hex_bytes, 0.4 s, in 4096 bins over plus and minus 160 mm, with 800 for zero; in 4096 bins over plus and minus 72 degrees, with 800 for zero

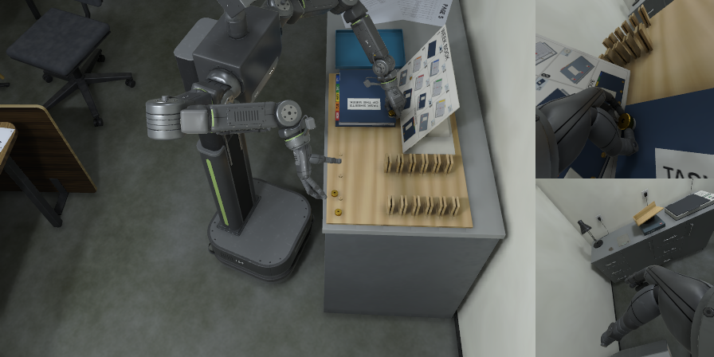R 70 1107 752, 83 53 -19, -44 41 -80, 81, tips 13 -10 103, 18 89 104, 3 90 105, -11 90 102, -24 88 86. L 361 1578 1363, 1 100 -2, -48 2 88, 15, tips 14 -20 91, 14 -59 91, 6 -37 62, -8 -33 53, -18 -33 48. Base. Camera 1624, -7 82 57, 100 8 0

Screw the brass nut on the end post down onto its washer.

8008008008008008000008008008008008008008008008008008008008008008007FE80380A800803889FFF8067DA7EE8068347EF8008008008007FA7FE800800800800800800
